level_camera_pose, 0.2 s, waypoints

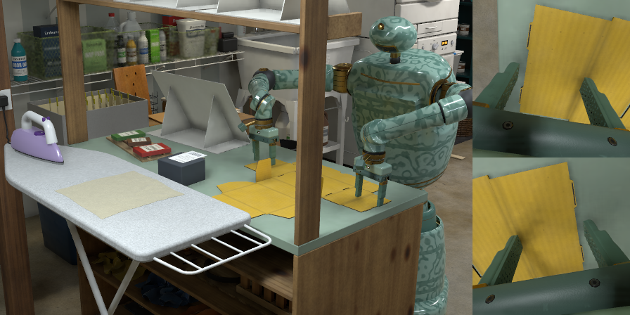R 101 774 2346, 4 100 -3, -62 5 78, 76. L 409 771 1965, -3 100 5, -63 -6 78, 76. Base. Camera 1614, 0 31 95, 100 0 0
R525693837504600497438505578076 L602693741497600505437494578076 B500500500

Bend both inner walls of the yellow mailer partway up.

R526695836504600497438505578076 L602695742497600505437494578076
